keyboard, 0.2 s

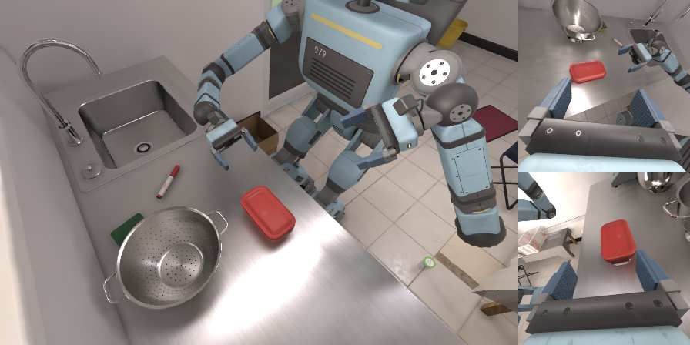R -56 552 482, 62 29 -73, -78 13 -61, 94. L 204 378 368, -85 53 -2, -15 -21 97, 94. Camera 699, 0 80 60, 100 0 0

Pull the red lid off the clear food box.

R> d8 f51 s28 j4
